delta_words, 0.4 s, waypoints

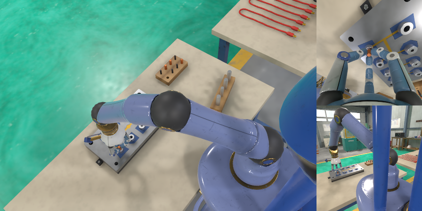R -262 1043 491, -1 100 0, 25 0 97, 12, tips 0 -14 146, 12 7 147, -12 7 147. Base. Camera 1965, -9 84 54, 99 10 0

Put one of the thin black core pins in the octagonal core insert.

R right 5 up 29 away 11 open 18t500491500i508505500m492504500
